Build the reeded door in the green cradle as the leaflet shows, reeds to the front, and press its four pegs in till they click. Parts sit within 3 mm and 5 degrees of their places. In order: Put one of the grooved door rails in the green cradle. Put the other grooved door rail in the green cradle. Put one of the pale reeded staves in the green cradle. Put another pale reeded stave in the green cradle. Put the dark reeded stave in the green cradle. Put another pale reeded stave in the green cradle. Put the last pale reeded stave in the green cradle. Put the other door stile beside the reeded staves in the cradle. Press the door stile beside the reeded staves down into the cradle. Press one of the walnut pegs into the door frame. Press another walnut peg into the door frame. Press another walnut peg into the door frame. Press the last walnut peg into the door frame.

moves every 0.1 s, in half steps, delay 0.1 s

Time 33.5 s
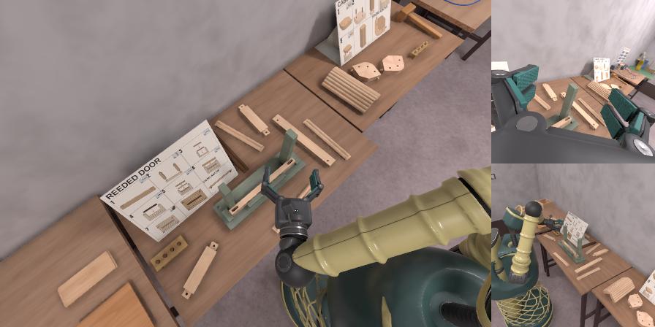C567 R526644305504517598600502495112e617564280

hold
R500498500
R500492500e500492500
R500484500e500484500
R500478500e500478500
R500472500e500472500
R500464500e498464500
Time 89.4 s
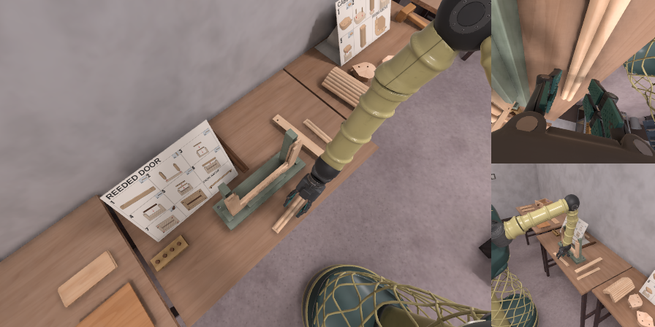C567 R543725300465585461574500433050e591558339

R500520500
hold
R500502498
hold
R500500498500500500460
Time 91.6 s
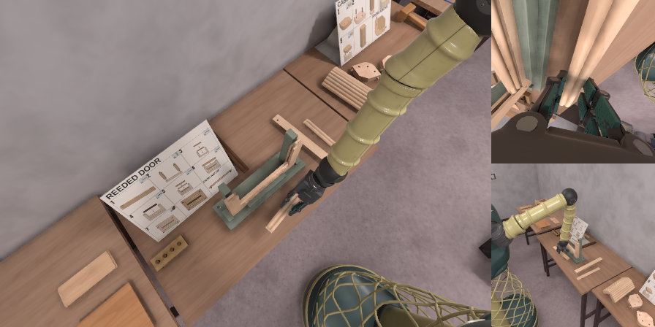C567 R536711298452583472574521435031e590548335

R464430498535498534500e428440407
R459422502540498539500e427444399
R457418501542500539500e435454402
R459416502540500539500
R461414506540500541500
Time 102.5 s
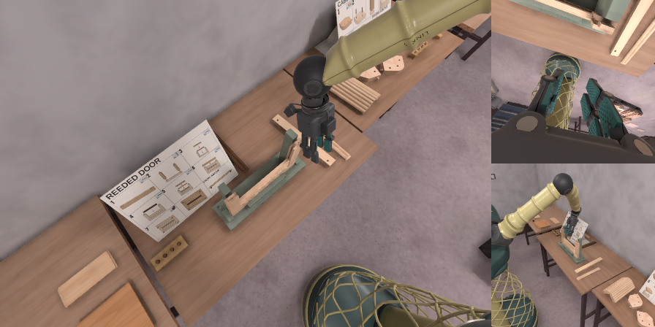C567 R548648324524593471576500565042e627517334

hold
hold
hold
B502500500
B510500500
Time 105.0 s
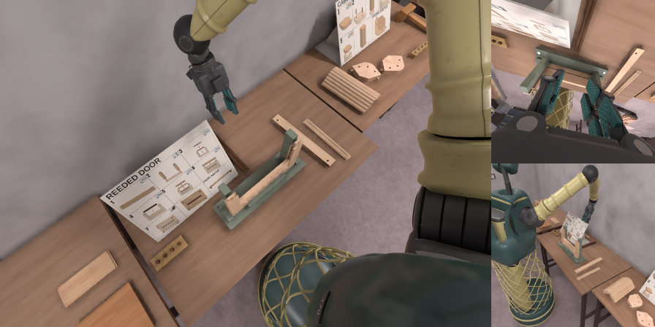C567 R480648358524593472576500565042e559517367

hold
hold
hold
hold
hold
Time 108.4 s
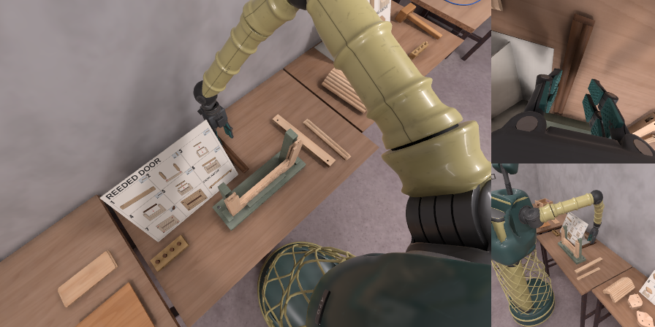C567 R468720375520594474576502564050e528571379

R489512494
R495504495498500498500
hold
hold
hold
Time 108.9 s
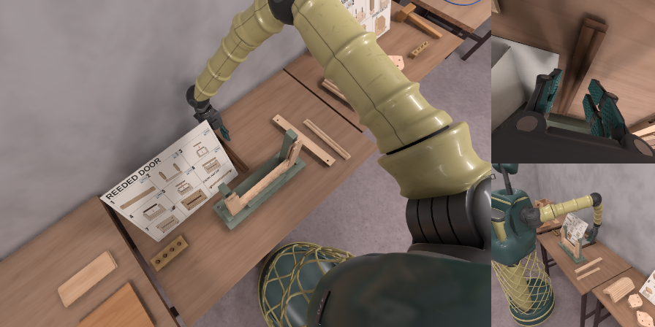C567 R466723374524593471576500565050e525574379

hold
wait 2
R500510500
R502522502
R502526502
R502522500
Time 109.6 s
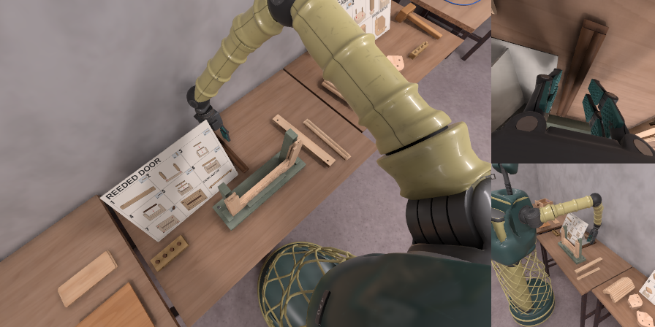C567 R466725374524593472576500565050e525576379

hold
hold
R500498498502500502460
R500500500500500500460
R500500500500500500460
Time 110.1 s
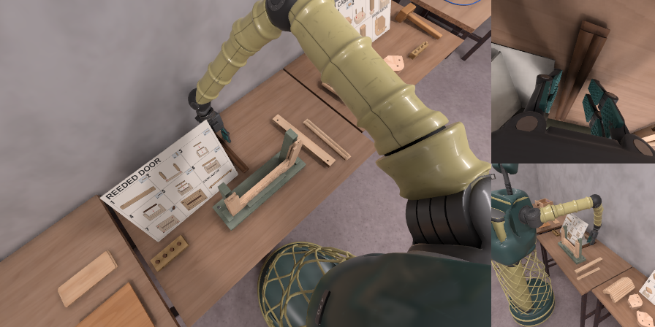C567 R466728374524593472576500565050e525578379

R498500498500500500464
hold
R500500498
hold
hold
hold
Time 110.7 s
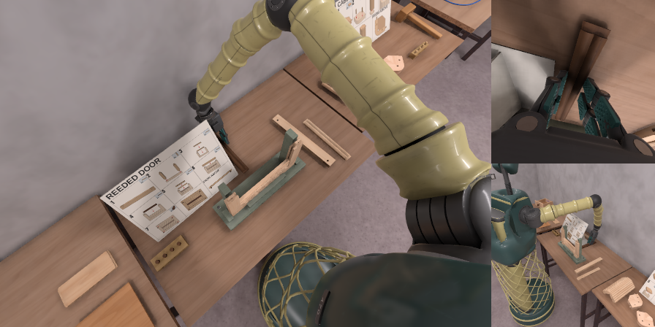C567 R466728374524593472576500565031e524578379

hold
R502492498
R505482497
R514464498
R528446500500500502500
R541426509499502506500e564436518
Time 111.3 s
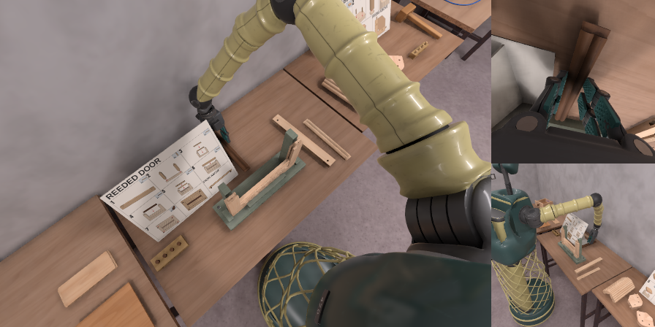C567 R468723374523593472576500565031e527574379

R551416512496504510500e586428522
R555410513496504510500
R553408512496504510500
R545404509497504508500
R540400504497502506500
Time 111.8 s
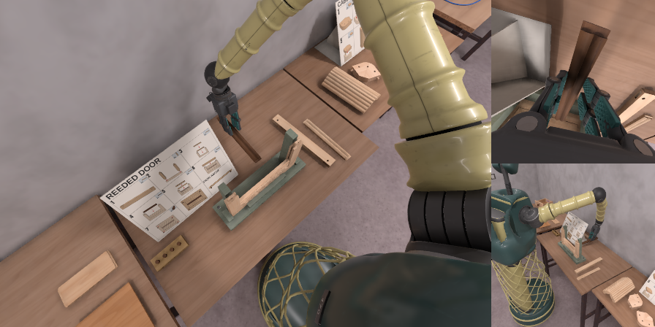C567 R483697378512594469578510562031e556552385

R531396499
R520394491e559438485
R505394479e534436477
R493398467499498494500
R481402456502498490500
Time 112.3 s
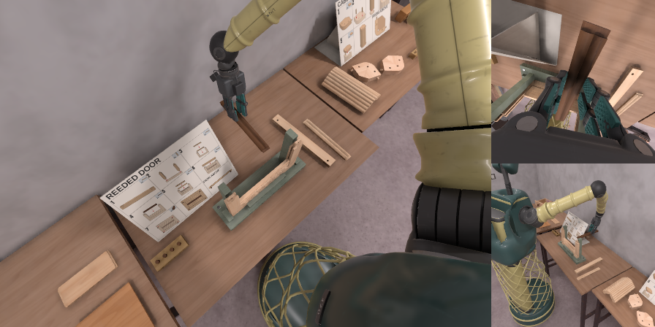C567 R487671376511594469578511562031e571539383

R474410445502496486500
R472422437502496486500
R474432435502496488500
R482450449500496490500
R491468466499498494500
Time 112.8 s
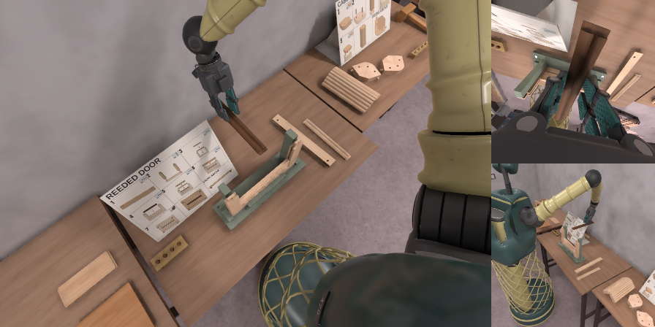C567 R481650360522594472577502564031e566523373

R497486483
hold
hold
hold
B494500500
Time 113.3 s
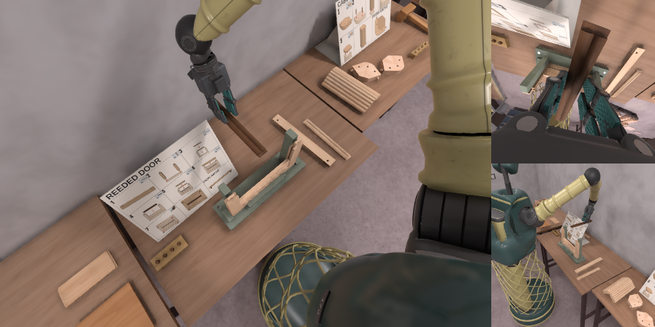C567 R481647357523593472576501565031e564521371

B484500500
B472500501
B461500501
B452500501
B445500501
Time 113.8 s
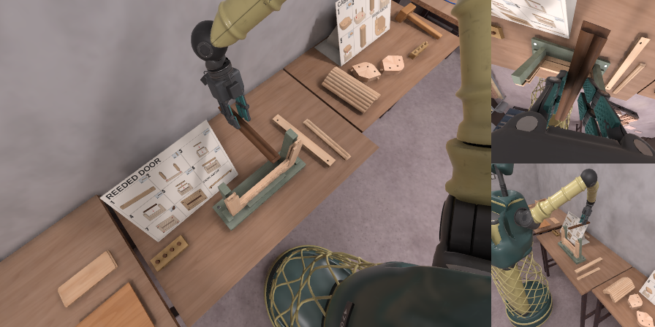C567 R496647350524593472576500565031e579521363

R500498498 B439500501
B436500501
B435500501
B436500501
B440500501
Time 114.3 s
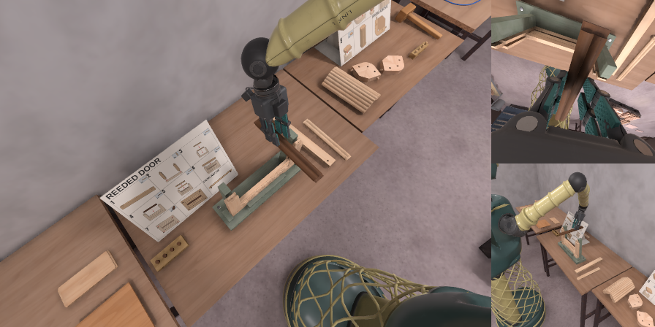C567 R523647336523593472576501565031e603521351

B447500501
B456500501
B464500500
B476500500
B488500500
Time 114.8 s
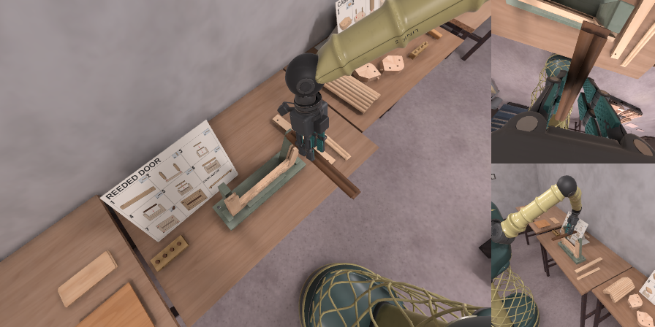C567 R546647324523593472576501565031e628521339

hold
hold
hold
hold
hold
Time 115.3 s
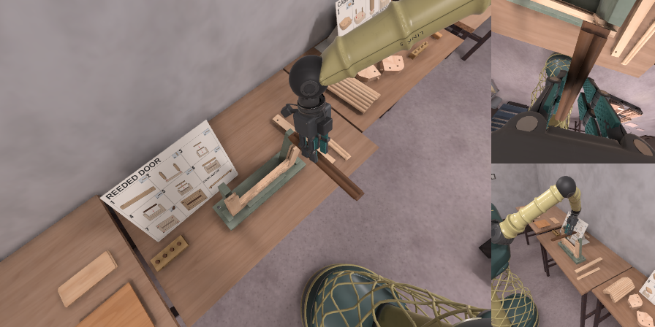C567 R546647324524593472576501565031e629521338

hold
hold
hold
hold
hold
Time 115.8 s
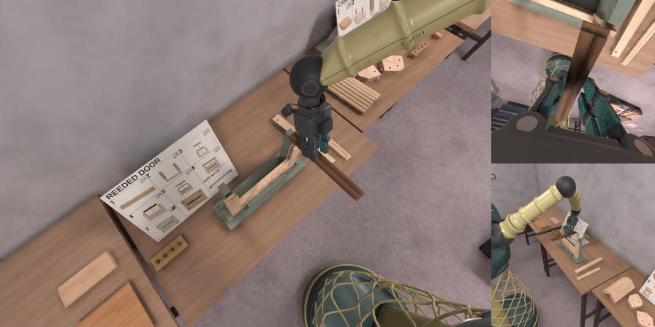C567 R546647324524593472576501565031e629521338

hold
hold
hold
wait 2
R500500498502492500500
R498502498506480503500
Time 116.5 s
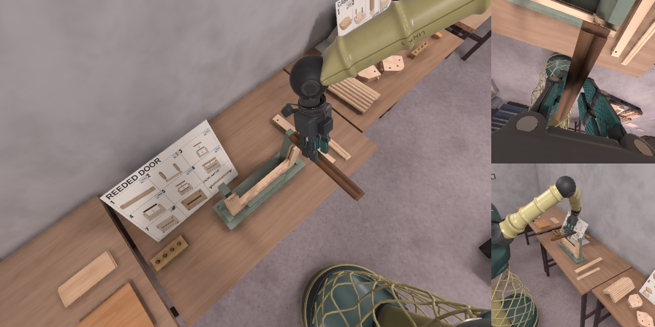C567 R546647324524593472575500566031e628521338

R496504497509464506500
R494504499513448506500
R494504499515440504500
R492502499516438503500
R490502500514436502500
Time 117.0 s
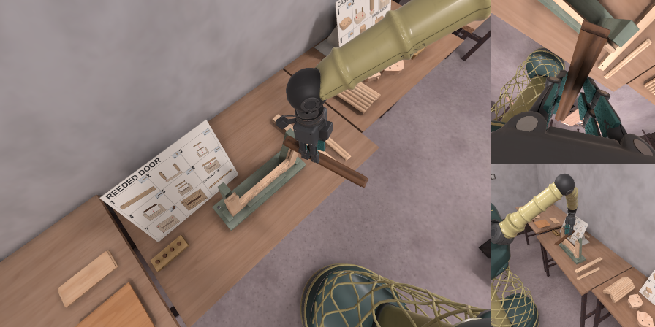C567 R545649324527596490546496589031e624518335

R490502500512434500500
R489504502513432496500e468484475
R489504502511434494500e466484474
R488502500511434492500
R490502500512434490500
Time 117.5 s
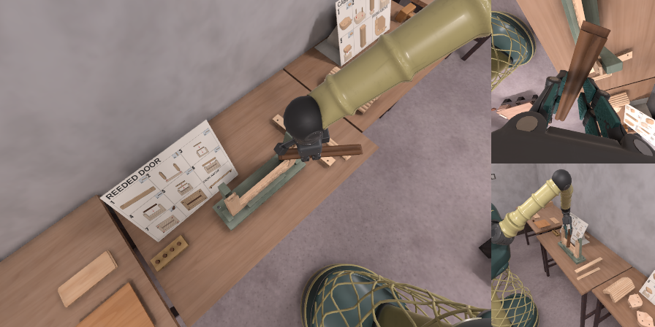C567 R542650325526595519485485598031e616514329

R491504503510434487500
R489504502508434485500
R488504500511434483500
R488502500511434482500
R488502500511434480500
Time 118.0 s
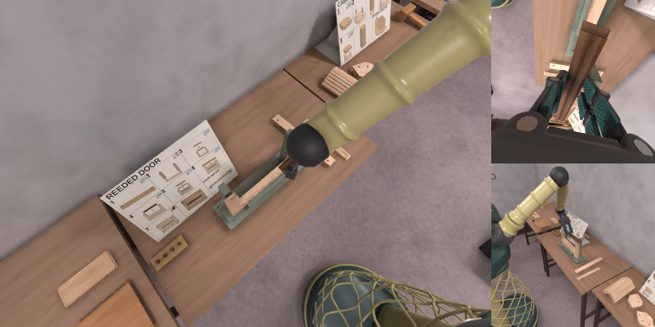C567 R539651325516588544424483562031e608512323

R488504500511434480500
R490506500511436480500
R490504500512436478500
R488504500514436476500
R486504498514438476500
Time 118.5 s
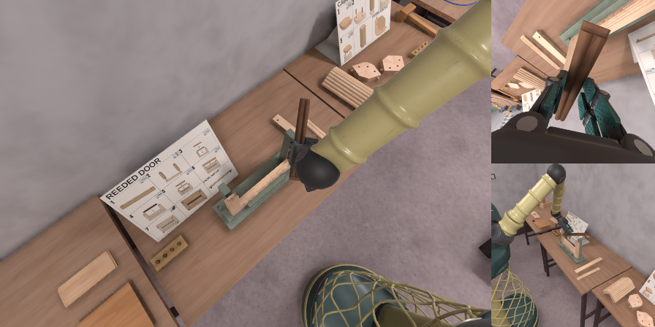C567 R536653326501581559400499504031e602509317

R488504498516438476500
R488506500518438475500
R488506498520438475500
R488506498520440477500
R488506498522440477500
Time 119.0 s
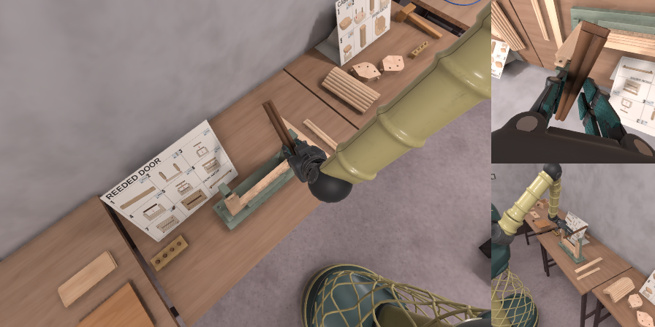C567 R533655326484573567414523454031e596507311

R490506498526440478500e477502482
R490508496527442480500
R488508496529444482500
R490510496533446483500
R490510496535446485500e463520488
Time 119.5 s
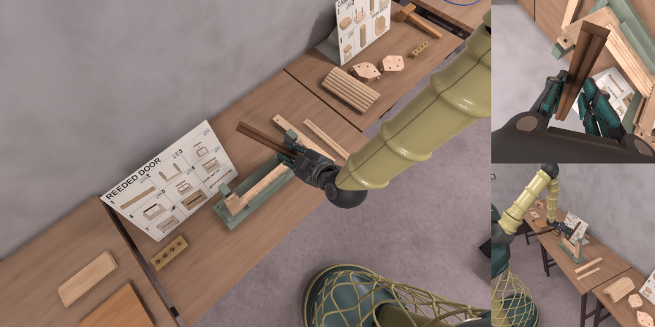C567 R529657326457561567462555426031e586508303

R490508496538448488500e461526492
R492508497540452492500
R492508497543454495500
R493510495545456495500
R493510493547462499500
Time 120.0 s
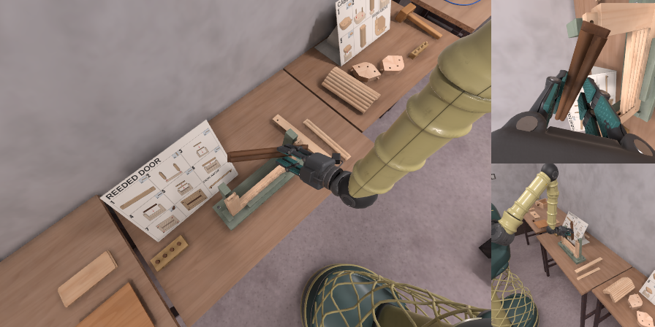C567 R527660325432542560502583444031e572517299

R495508495546466503500e425568478
R496508497544472505500e434570483
R498508498540480506500
R501506496535484508500
R499504496529488507500
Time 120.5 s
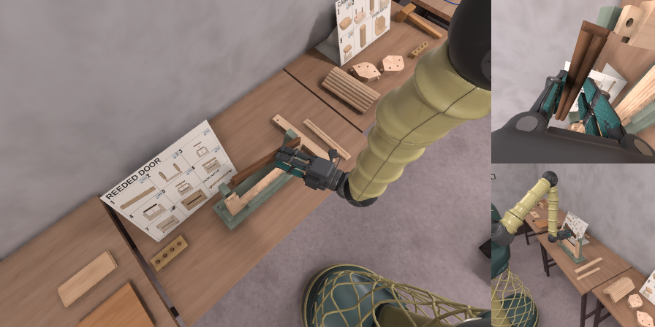C567 R526662323415518550510598482031e555534293

R498504498525492506500
R500502500523494508500
R500502500517494507500
R500502500510496504500
R500500498506498501500
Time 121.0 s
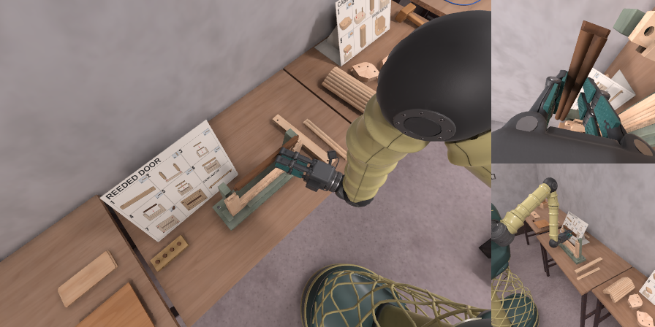C567 R525663323411504545505600503031e548544290

hold
hold
hold
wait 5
R502500500
hold
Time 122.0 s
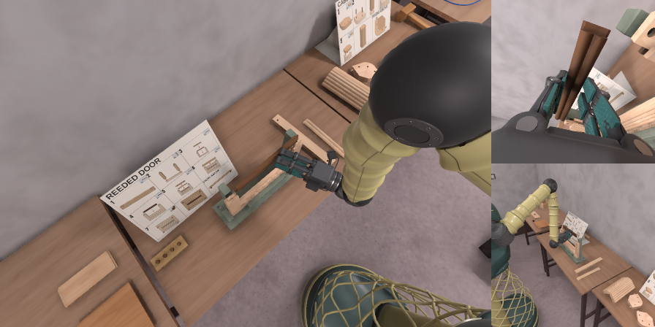C567 R525663323411503545505600504031e547545290

hold
hold
R500508500
R500520500
R498530498500500502500
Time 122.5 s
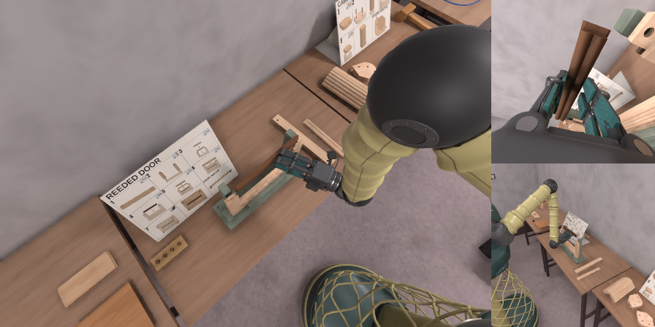C567 R526665323411503545505600505031e547546290

R498536498
R500532500e494534515
R500526498e496526514
R498518498
R498514498498500502500
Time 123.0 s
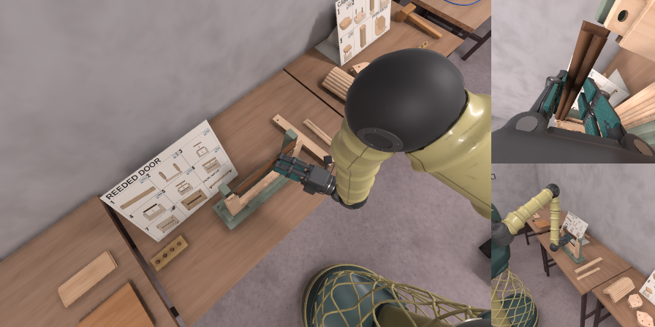C567 R525673323411502545504600504031e545555294

R498512498497500504500
R500514498495500505500
R502522500495500505500
R502530500497500506500
R500542500497500504500
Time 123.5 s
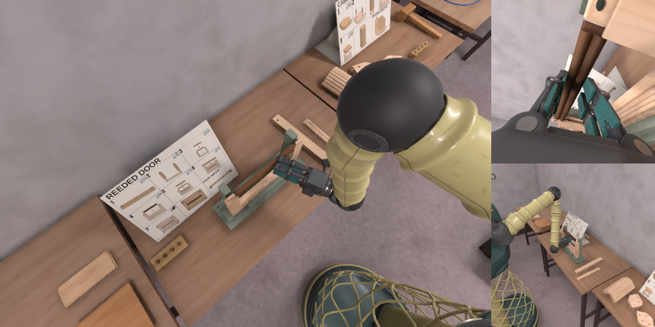C567 R525678323411500545501600501031e545560296

R500554500498500502500
R500558500
R500554500e496556512
R500538498e500540510
R502522498
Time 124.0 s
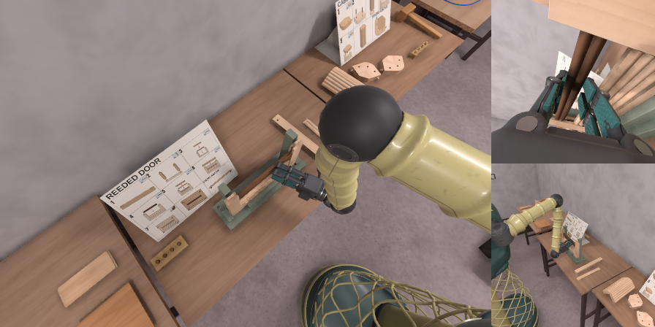C567 R525692323411499545499600500031e543575299

R500508500
R500502500
hold
hold
R500498498500500500511
R500498498
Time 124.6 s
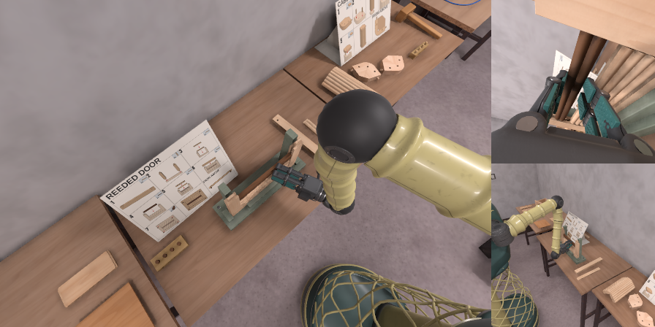C567 R525694323411500545500600500031e543578300

hold
hold
R500500500
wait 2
R500498500496500497500
R500498500491500492500
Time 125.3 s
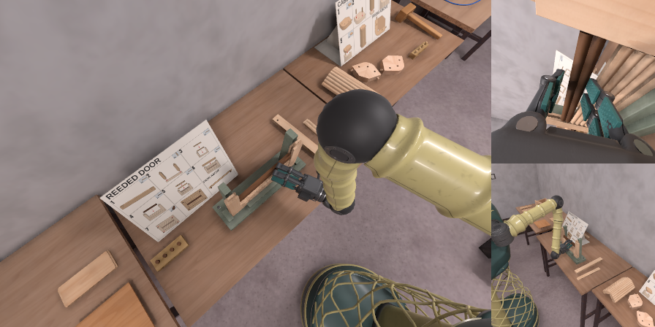C567 R525694323411500545500600499042e543578300

R498494502484500485500
R495492503479500480500
R495492503475500478500
R495494503472500475500
R495496505472498475500
